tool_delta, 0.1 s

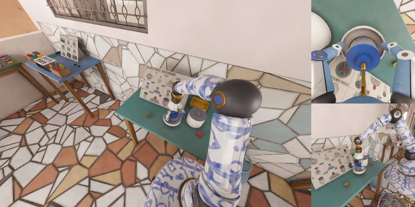R 124 615 436, 0 100 0, -97 0 24, 96, tips 0 -56 147, 49 28 147, -48 27 146. Base. Camera 1527, 0 75 66, 100 0 0

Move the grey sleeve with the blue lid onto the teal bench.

R500500500500500500494t500505500i496498500m505498500 B500500500
